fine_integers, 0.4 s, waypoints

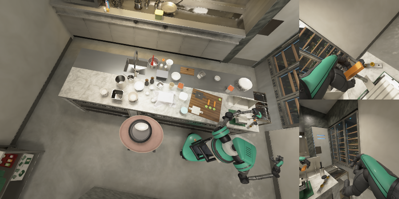R 458 -355 320, 51 66 -55, 84 -25 48, 27, tips 17 18 107, 16 76 108, 6 44 74, -10 40 66, -22 39 60. L 689 94 232, 20 -6 -98, -62 76 -18, 33, tips 15 -23 124, 24 -71 125, 6 -72 125, -10 -40 66, -21 -39 60. Base. Camera -923 496 1925, 22 30 -93, 87 -48 5
45759,-35505,32012,-19138,-18257,-14112,2704,1667,1779,10660,1615,7576,10779,600,4390,7388,-1003,4004,6624,-2164,3918,5957,68922,9353,23172,-10117,27888,-1917,3306,1532,-2346,12411,2380,-7114,12541,634,-7190,12497,-980,-4006,6578,-2137,-3885,5969,0,0,0

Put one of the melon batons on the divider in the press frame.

45739,-35483,32024,-19137,-18258,-14114,2712,1729,1737,10643,1611,7587,10783,602,4365,7345,-1004,4003,6633,-2145,3920,5963,68619,9330,24033,-10286,28720,-2455,3331,1527,-2236,12411,2367,-7033,12528,634,-7077,12497,-1029,-4008,6642,-2112,-3889,5956,-9,-12,-5
